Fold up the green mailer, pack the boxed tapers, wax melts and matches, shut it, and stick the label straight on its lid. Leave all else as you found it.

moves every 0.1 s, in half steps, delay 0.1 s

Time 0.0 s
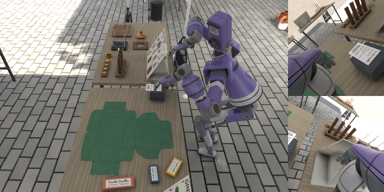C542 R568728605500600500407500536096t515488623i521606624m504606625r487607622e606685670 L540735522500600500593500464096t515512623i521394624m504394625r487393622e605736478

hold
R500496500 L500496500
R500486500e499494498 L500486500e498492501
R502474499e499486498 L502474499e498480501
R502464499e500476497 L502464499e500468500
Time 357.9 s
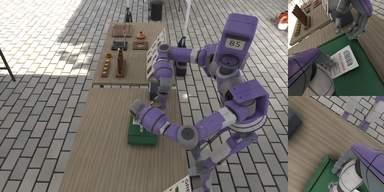C542 R515752500430571506571571494021t515529624i521565625m504565625r487565622e539691566 L501753464506598484511483402096t515513623i521395624m503388624r487393622e555704403

R485534508 Lm499493499
R497524500 Lm500496500
Rm499504502 Lm500499501
Rm499507504 Lm501501501
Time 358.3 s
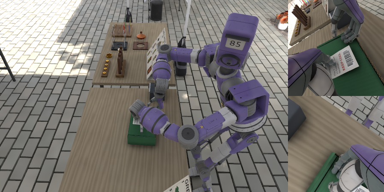C542 R515755500430571506571570494017t515529624i521564625m505558622r487565621e540693567 L501754464506598484511483402096t515513623i521395624m503385624r487393622e555704403

Ri500501501m499509504 Lm501503502
Rm499511504 Lm501504502
Ri500502501m499512504 L500518497m501505502
Rm499513504 Lm502507502
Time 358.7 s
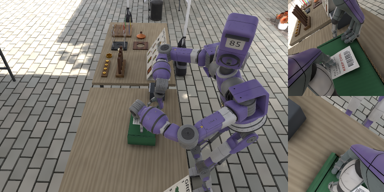C542 R515755501430571506571570494017t515529624i521564625m504559623r487565621e540693567 L501754464505599484511483402096t515513623i521395624m503387624r487393622e555704404

Rm499514505 Lm502508502
Rm499515505 Lm502508503
Rm499516504 Lm502509503
Ri500502500m499516504 Lm502510503
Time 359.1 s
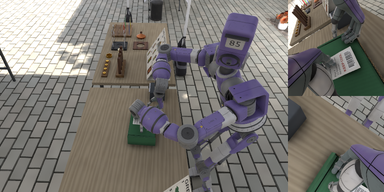C542 R515755501430571506571570494018t515529624i521564626m504560624r487565621e540693567 L501754465505599484511483402096t515513623i521395624m503388624r487393622e555704404

Rm498517504 Lm502511503
Rm498517504 Lm502512503
Rm498518504 Lm502513503
Rm499519504 Lm502514504
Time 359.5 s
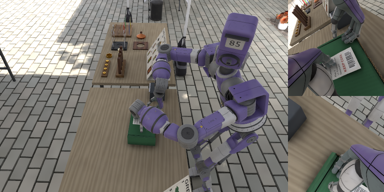C542 R515755501430571506571570494019t515529624i521565625m504561625r487565621e540693567 L501754465505599484511483402096t515512623i521395624m503389624r487393622e555704404

Lm502515504
Rm499519504 Lm502516504
Rm499520504
Ri500499500 Lm502514503
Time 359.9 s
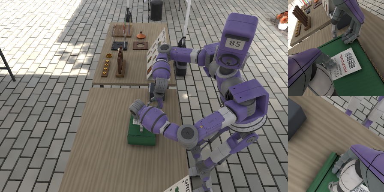C542 R515754501430571506571570493020t515529624i521566625m504562625r487565621e540693567 L501753465505599484511484402096t515512623i521395624m505393625r487393622e555704404

Rm498520504 Lm501513502
Rm498521504
Lm500509502
hold
Rm499521504 Lm499506502
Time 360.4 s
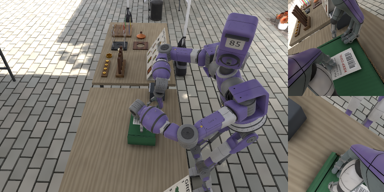C542 R515754501430571506571570493020t515529624i521565625m504563625r487565621e540693567 L501754465506598484511483402096t515512623i521395624m505399626r487393622e555704404

Rm499522504 Lm499504502
Lm499503502
Lm499501501
Rm498522504 Lm499500501
Lm499499501
Rm498523504 L498516489m499499501
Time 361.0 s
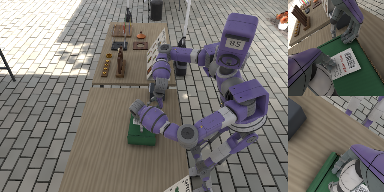C542 R515754501430571506571570493020t515529624i521565625m504563625r487565621e540693567 L501754465506598483510483402096t515513623i521395624m505399626r487393622e555704404

L493512474m498498501
R497514497 L497508463493496495500m498498501e502490485
L526508469493492495500e518496463
R499514498 L561510481495492497500e532504448
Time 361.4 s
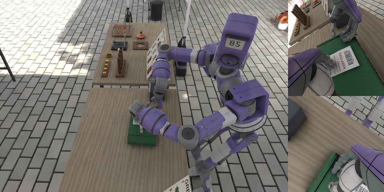C542 R515754501430571506571570493020t515529624i521565625m504564625r487565621e540693567 L501753461507598483512482402096t515513623i521394624m504391625r487393622e557703399

L580512488495492497500e538506443
L582512497495492497500m502505502
Rm498521503 L563512517495494497500m502505501
L539510535496496495500m503504501
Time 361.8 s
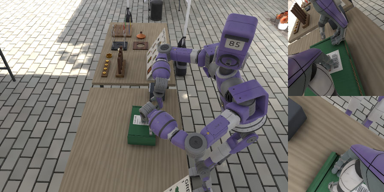C542 R515754501430571506571570493021t515529624i521565625m504565626r487565621e540693567 L517753460507598482518481403096t515513623i521395624m501394626r487393622e564705389

L504508541
Rm498520503 L468508536m503497500
L438506523m502493500
L421506510m500490499
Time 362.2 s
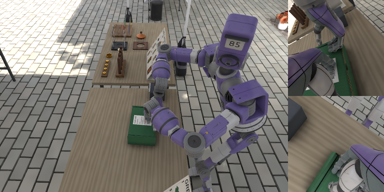C542 R515754501430571506571570493021t515529624i521565625m504565626r487565621e540693567 L513754468509598482519481404096t515513623i521394624m506401626r487393622e558705397

L415506503m499490499
Rm498519503 L421508500m498490499
L449508499m498491499
Lm497490499
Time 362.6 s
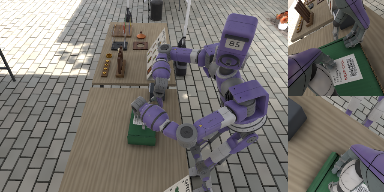C542 R515754501430571506571570493021t515529624i521565625m504565626r487565621e540693567 L500753469509598482518481404096t515513623i521394624m507398626r487393622e553703408

Lm497489499
Lm496488499
R500510497m499519503 L496506498
R500490497 L494494500m495487498
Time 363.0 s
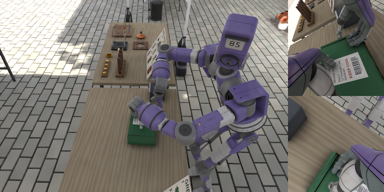C542 R514754501430571506571570494021t515529624i521565625m504565626r487565621e540693567 L499753469509598482518481404096t515513623i521394624m506395626r487393622e553703408

R500464497e497476500 L496474498m495490498e494476500
R503436497m499511502e496462501 L500440500m498499499
R507416502t500495500i500505500m500497499r500505500e499456508 L513418497m501506501
R524416519t500489500i500510500m501494497r500510500e509458519 L545424487m502508501
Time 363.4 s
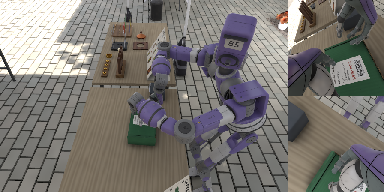C542 R515741501430571506571571494031t515528624i521566625m503582629r487566621e539686567 L500742469509598481519480404096t515513623i521394624m502388624r487393622e552697406

R539422532t500485500i500515500m501500497r500514500e518460532 L572438479
R548424537t500484500i500516500m501507498r500516500e523464541 L587448475
R550424539e526460539 L590448475
R548424540 L590448475
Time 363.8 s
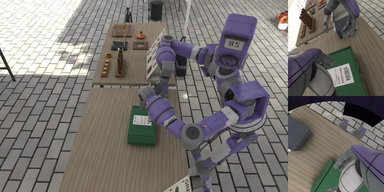C542 R524724508429571506570571494059t515510625i521584625m504584625r487584622e544677575 L516729464509598481519480404096t515512623i521394624m504393625r487393622e558693393

R543432537 L582454479
R526462520 L548474488
hold
hold
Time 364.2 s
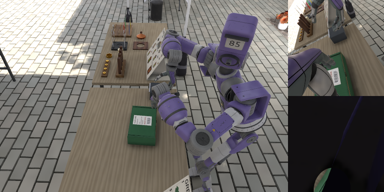C542 R530715513430571506570571494062t515508624i521585625m504585625r487586622e548673579 L528723461509598481519480404096t515512623i521394624m504393625r487393622e563690386

hold
hold
hold
R503500500
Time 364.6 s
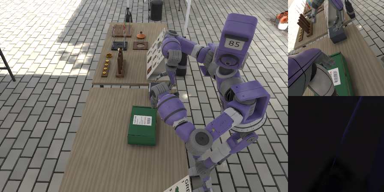C542 R530715513430571507570571494062t515508624i521585625m504585625r487586622e548673579 L528723461509598481519479404096t515512623i521394624m504393625r487393622e563690386

R504500499
hold
hold
hold
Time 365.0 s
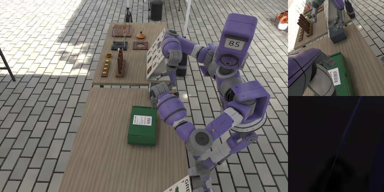C542 R531715513430571507570571494062t515508624i521585625m504585625r487586622e548672579 L527723461509598481519479404096t515512623i521394624m504393625r487393622e563690386

hold
hold
hold
hold
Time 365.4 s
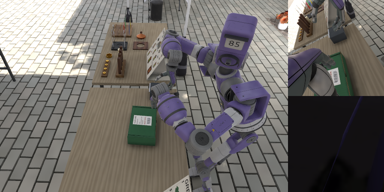C542 R531715513430571507570571494062t515508624i521585625m504585625r487586622e548672579 L527723461509598481519479404096t515512623i521394624m504393625r487393622e563690386

hold
hold
hold
hold
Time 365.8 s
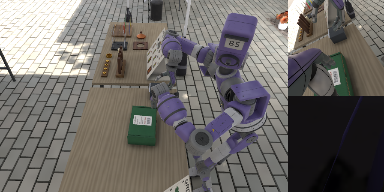C542 R531715513430571507571571494062t515508624i521585625m504585625r487586622e548672579 L527723461509598481519479404096t515512623i521394624m504393625r487393622e563690386

done
